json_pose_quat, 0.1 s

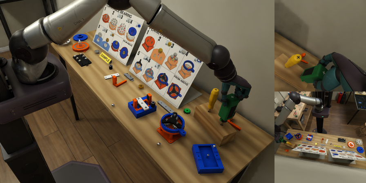R 632 -432 206, -4 -17 -98, 98 -20 0, 38, tips 15 19 125, 24 72 126, 7 72 125, -10 40 65, -21 39 59. Base. Camera -17 -722 762, 44 62 -64, 82 -58 0
{"arm": {"position": [0.632, -0.432, 0.206], "rotation": [0.054, 0.772, 0.629, -0.069], "gripper": 0.038, "thumb": [0.015, 0.019, 0.125], "index": [0.024, 0.072, 0.126], "middle": [0.007, 0.072, 0.125], "ring": [-0.010, 0.040, 0.065], "little": [-0.021, 0.039, 0.059]}, "base": [0.000, 0.000, 0.000]}

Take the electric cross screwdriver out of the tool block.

{"arm": {"gripper": 0.022, "thumb": [0.018, 0.050, 0.115], "index": [0.022, 0.058, 0.122], "middle": [0.006, 0.058, 0.120], "ring": [-0.010, 0.040, 0.062], "little": [-0.021, 0.039, 0.057]}}
